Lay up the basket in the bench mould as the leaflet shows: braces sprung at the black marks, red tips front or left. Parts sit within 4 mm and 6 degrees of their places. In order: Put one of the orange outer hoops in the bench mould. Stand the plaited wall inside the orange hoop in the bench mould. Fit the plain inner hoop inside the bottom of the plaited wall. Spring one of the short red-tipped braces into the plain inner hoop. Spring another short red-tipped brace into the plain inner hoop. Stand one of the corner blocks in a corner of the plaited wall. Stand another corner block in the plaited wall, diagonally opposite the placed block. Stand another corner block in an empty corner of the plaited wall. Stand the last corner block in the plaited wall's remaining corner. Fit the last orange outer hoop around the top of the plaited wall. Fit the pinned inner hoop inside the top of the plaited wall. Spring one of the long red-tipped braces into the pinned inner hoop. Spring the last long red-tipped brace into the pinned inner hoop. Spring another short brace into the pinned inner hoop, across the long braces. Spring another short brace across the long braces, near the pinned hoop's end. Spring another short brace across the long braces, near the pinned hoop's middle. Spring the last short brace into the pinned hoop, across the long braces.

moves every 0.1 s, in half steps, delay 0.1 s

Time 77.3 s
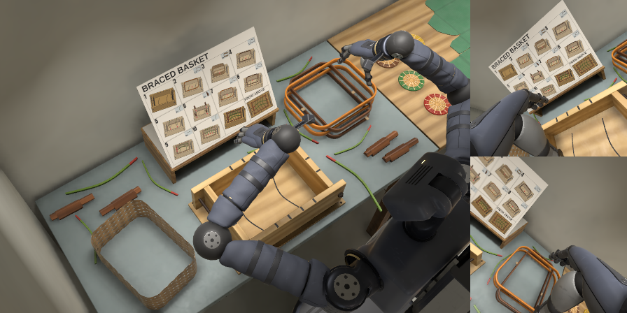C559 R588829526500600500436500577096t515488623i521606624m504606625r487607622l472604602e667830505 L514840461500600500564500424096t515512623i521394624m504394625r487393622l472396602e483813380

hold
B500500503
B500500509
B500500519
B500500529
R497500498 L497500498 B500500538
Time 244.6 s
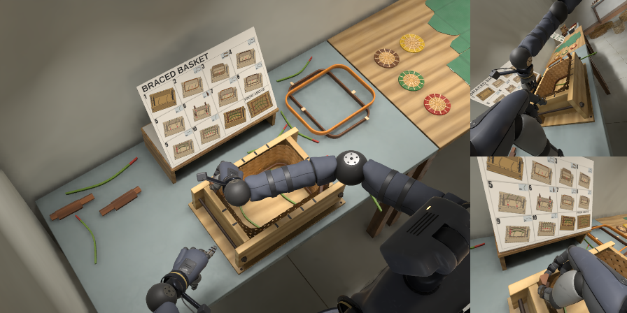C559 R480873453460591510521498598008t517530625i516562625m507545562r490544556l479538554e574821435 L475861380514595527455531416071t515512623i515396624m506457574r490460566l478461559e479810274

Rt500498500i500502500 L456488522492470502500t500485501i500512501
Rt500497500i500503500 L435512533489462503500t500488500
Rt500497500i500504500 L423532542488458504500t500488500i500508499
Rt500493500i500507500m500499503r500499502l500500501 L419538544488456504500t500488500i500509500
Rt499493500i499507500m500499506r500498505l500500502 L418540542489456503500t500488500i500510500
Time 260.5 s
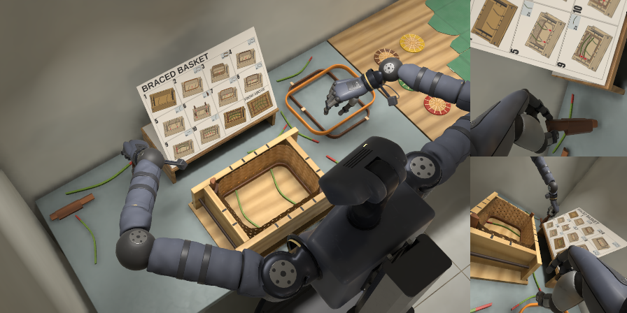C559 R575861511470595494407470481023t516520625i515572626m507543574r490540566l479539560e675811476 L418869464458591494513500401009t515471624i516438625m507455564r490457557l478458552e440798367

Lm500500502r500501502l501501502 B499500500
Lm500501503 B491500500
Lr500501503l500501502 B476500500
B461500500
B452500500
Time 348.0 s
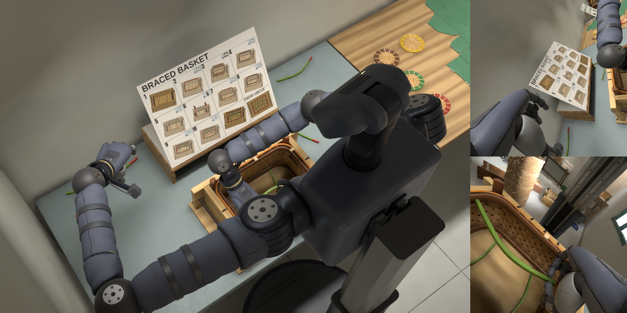C559 R509883433504600502573499431004t516532606i519558608m507545563r490543556l479538554e553812479 L422820435498597524472522407041t515491618i515413624m506457574r490459566l479461559e440767328

R500496500m500499509r500498507l500501504e505510496 L413546536491468515500t501488494i501509492
R500484500r500499504e510514499 L414548534489468514500t501490498i501510498
R502468501m500501504r500501503l500501503e509504505 L414548537489468514500t501490500i501512500
R500452500r500500502e503488514 L414548537489468514500t500499499i501503499m500500499r500500499
R501440503500504500500 L414550537488468512500t499504500i500502500m501500500r500501500
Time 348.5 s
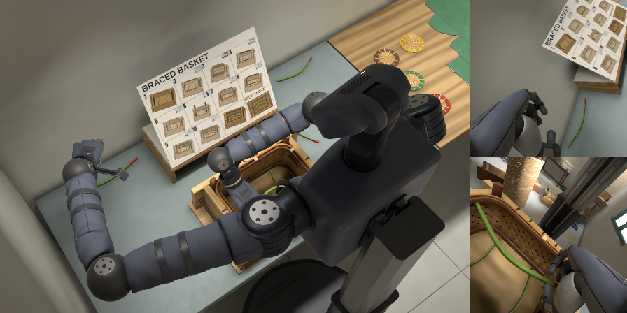C559 R509880433504600502573499431008t517530607i518564608m507543573r490541563l479539559e555814479 L398832443482598511499511401015t517474606i517431608m506457574r490459566l479461559e434769343

R509438512498516499500e516478538 L415552535487468511500t501500500i500503500
R518442528495530497500r500499502e538478553 L422552532487470511500t500499501m500500501
R533446550493542496500 L445550525489476510500t501496500
R544448567493550496500 L467544515493482507500i500502499
R551452573493552496500 L487526506495490504500t500492497i501508497m500500498r500499498l500500498
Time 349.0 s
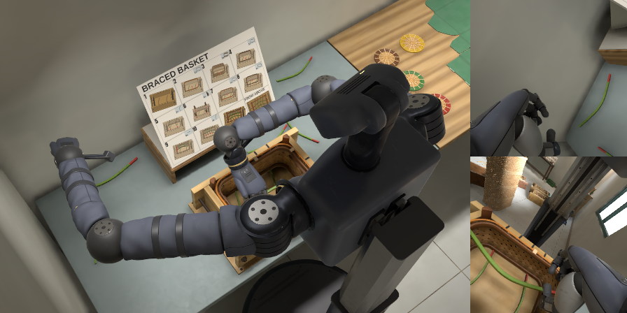C559 R513864439505600499557496418008t517530607i518564608m507544574r490540566l479539560e563808491 L377846451474596495525501403012t517473607i518436608m506457574r490460566l479461559e431774364

R551454573492552498500 L497508501t500498500i500501500m500499500r500499500l500500501
R550456575492552498500 Lt500498499i500502499m500500499l500501500
R550458575494552499500 Lt500502501i499496501m500500501r500500501l500500501
R551458578493552500500
R552458576493552500500 Lt500501501
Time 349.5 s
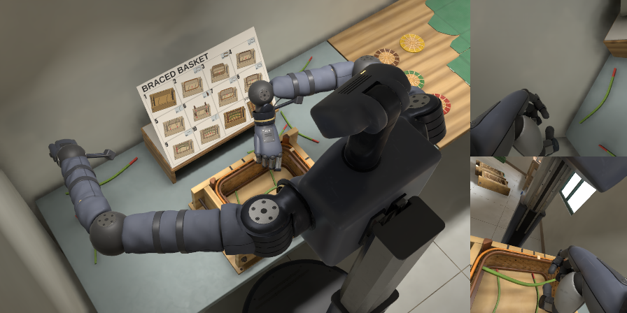C559 R526851459504599490512490401008t517530607i518564608m507544574r490540566l479539560e593805506 L375849452472596491529500404007t517469605i518438607m506456574r490459566l479461559e431775368

R552458576493552500500 Li500499501
R552458576492552502500
R552458576493550503500
R553460575493550503500
R553460575493552503500
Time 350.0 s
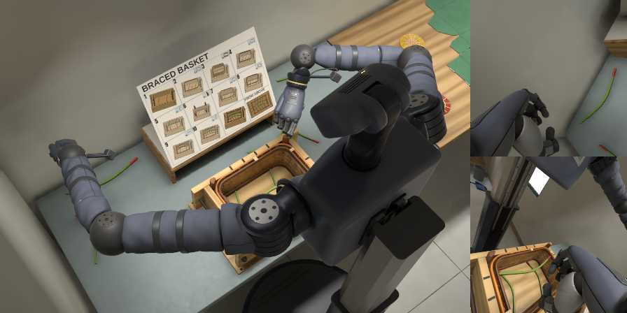C559 R539840480495598483465483408008t517530607i518564608m507544574r490540566l479539560e624797507 L375849452472596491529500404009t517470606i518436608m506457574r490460566l479461559e431775367

R552460576495552504500
R553458575494552506500
R551458573496552507500
R551458573497552505500
R551460573497550505500
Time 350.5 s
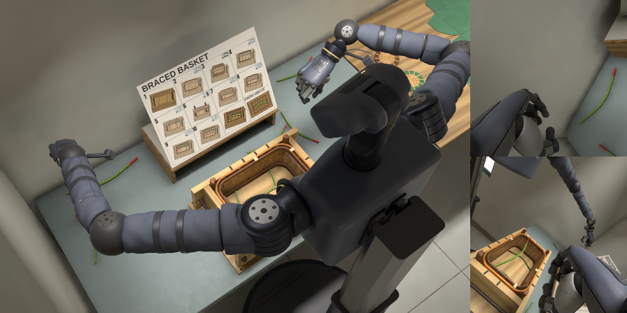C559 R552828500482597484427476436008t517530607i518564608m507544574r490540566l479539560e650784500 L375849452472596491529500404009t517470606i518436608m506457574r490460566l479461559e431775367

R551460573499550506500
R549462570499548506500
R543468557499542506500
R531476542500532504500
R516486524501516503500
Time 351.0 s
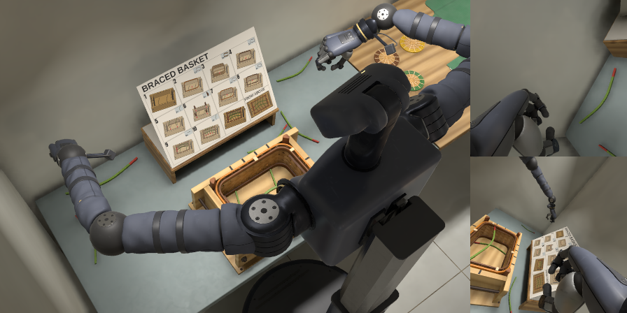C559 R565818519471595492408470474008t517530607i518564608m507544574r490540566l479539560e665769490 L375849452472596491529500404009t517470606i518436608m506457574r490460566l479461559e431775367

hold
hold
R500500500
B501500500
B510500500
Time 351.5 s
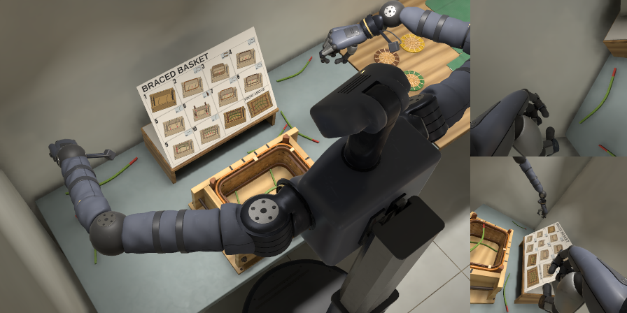C559 R567816522470595494407469481008t517530607i518564608m507544574r490540566l479539560e666766488 L375849452472596491529500404009t517470606i518436608m506457574r490460566l479461559e431775367

R500500500500502500500 B524500500
B535500500
B536500500
B526500500
hold
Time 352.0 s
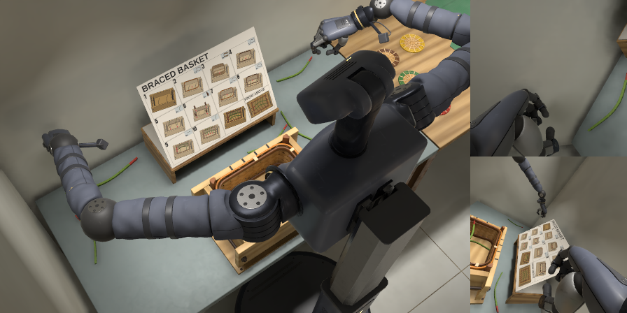C559 R559816533470595494407469482008t517530607i518564608m507544574r490540566l479539560e659765498 L367849462472596491529500404009t517470606i518436608m506457574r490460566l479461559e423775377

hold
hold
hold
hold
hold
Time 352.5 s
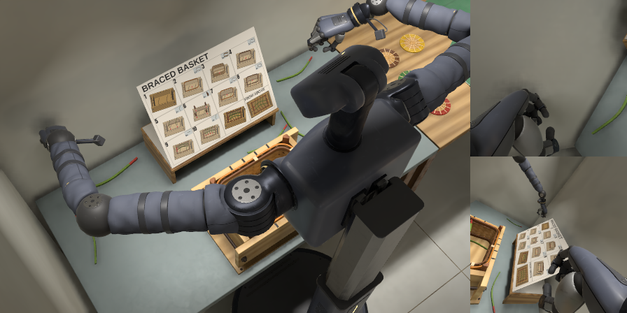C559 R559815533469595495407469481008t517530607i518564608m507544574r490540566l479539560e658765500 L367848462472596492529501404009t517470606i518436608m506457574r490460566l479461559e422775379

hold
hold
hold
hold
R501502498 L501500498
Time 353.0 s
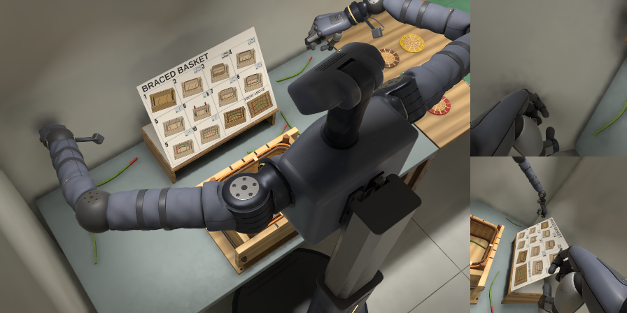C559 R558816535470595494407469482008t517530607i518564608m507544574r490540566l479539560e657766500 L366849464472596491529500404009t517470606i518436608m506457574r490460566l479461559e422775380

R497512505e500510500 L499514506e500510500
R497524505e500522500 L497526505e500522500
R499532502e500534500 L500532500e500532500
R502538497e500540500 L502538497e500540500
R502548497e500544500 L502548497e501548503
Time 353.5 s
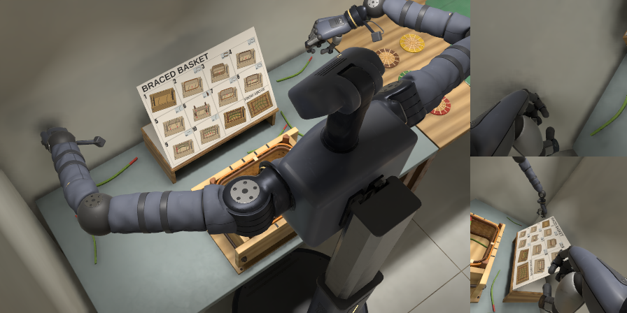C559 R557821535470595494407469482008t517530607i518564608m507544574r490540566l479539560e657770500 L366854464472596491529500404009t517470606i518436608m506457574r490460566l479461559e422779380

R500552500e499544502 L500554500e501548503
R499548502e499542502 L498548503e501544503
R499544502e500542500 L499542502e499542502
R500540500e500542500 L500540500e500542500
R501538498e500542500 L501536498e500540500
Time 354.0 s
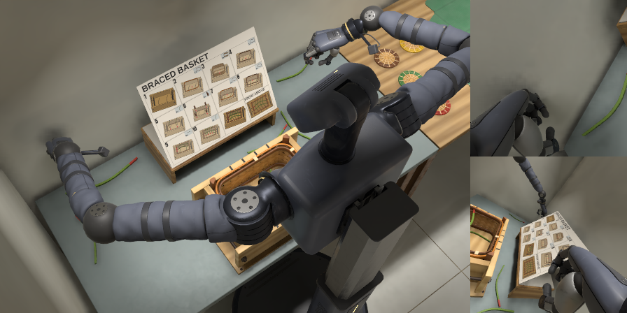C559 R558834535470595494407469482008t517530607i518564608m507544574r490540566l479539560e657781500 L366867464472596491529500404009t517470606i518436608m506457574r490460566l479461559e422792380

R501538498e500540500 L500538500e500540500
R500542500e500540500 L500542500e500542500
R500540500e500540500 L500540500e500540500
R500540500e500542500 L500538500e500540500
R500542500e500542500 L500540500e500542500
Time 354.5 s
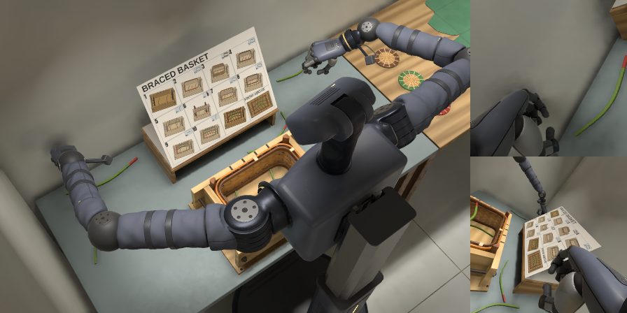C559 R558844535470595494407469482008t517530607i518564608m507544574r490540566l479539560e657792500 L366878464472596491529500404009t517470606i518436608m506457574r490460566l479461559e422803380

R500540500e500540500 L500542500e500540500
R500538500e500540500 L500540500e500538500
R500538500e500540500 L500538500e500540500
R500538500e500540500 L500538500e500540500
R501536498e500538500 L500536500e500538500
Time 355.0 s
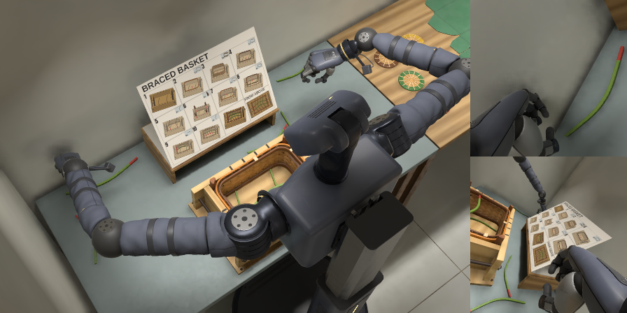C559 R558855535470595494407469482008t517530607i518564608m507544574r490540566l479539560e657804500 L366888464472596491529500404009t517470606i518436608m506457574r490460566l479461559e422814380

R500528500e501538498 L500528500e499534497
R500516500e501524498 L501516498e500522496
L501504498
hold
hold
